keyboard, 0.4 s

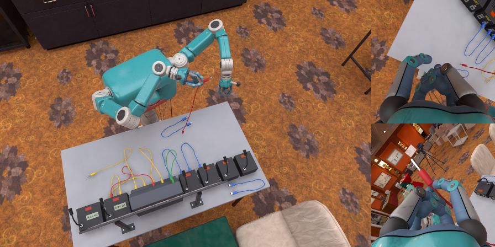R 91 998 755, 96 10 -27, -9 100 3, 0, tips 0 18 96, 8 0 122, 0 -16 67, -7 0 121. L 272 1370 929, 6 91 -41, 14 -41 -90, 0, tips 0 -18 95, 12 0 123, 0 16 67, -12 0 123. Base. Camera 1659, 1 88 47, 100 -1 0

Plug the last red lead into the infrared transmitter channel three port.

R> a27 w16 q2
